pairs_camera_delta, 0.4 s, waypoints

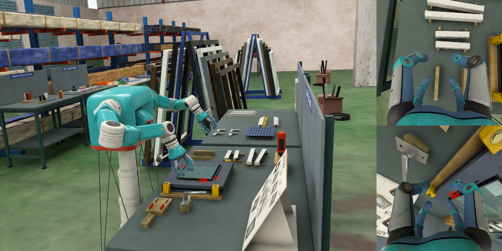R -12 210 1661, 44 89 11, 39 -30 87, 49, tips 0 -32 123, 31 0 123, 0 31 123, -32 0 123. L 146 22 2270, 61 79 5, 40 -25 -88, 60, tips 0 37 123, 37 0 123, 0 -36 123, -37 0 123. Base. Camera 712, -5 -97 -22

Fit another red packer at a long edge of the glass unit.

R: position x=-84 y=+27 z=-63 rotation rx=-9.1 ry=-31.5 rz=+9.2 grip=-3 thumb thumb_x=+0 thumb_y=+1 thumb_z=+0 index index_x=-1 index_y=+0 index_z=+0 middle middle_x=+0 middle_y=-2 middle_z=+0 ring ring_x=+2 ring_y=+0 ring_z=+0 | L: position x=+0 y=+0 z=+0 rotation rx=-0.1 ry=+0.2 rz=+0.8 grip=+1 thumb thumb_x=+0 thumb_y=+0 thumb_z=+0 index index_x=+0 index_y=+0 index_z=+0 middle middle_x=+0 middle_y=+0 middle_z=+0 ring ring_x=+0 ring_y=+0 ring_z=+0 | base forward=+0 left=+0 turn_left=+0.0
